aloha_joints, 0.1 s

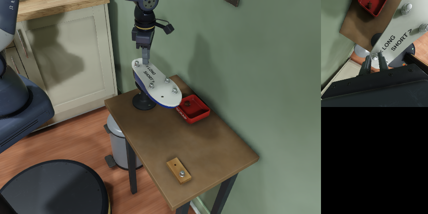R joints 30 40 82 0 58 -150, 480 -239 193, 1 -1 -100, -87 -50 0, 23. Torso joints 544. Camera -147 -753 752, 58 41 -71, 60 -80 3
[0.517, 0.694, 1.431, -0.002, 1.006, -2.610, 0.21, 0.544]

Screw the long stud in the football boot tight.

[0.517, 0.693, 1.432, -0.001, 1.004, -2.611, 0.21, 0.544]
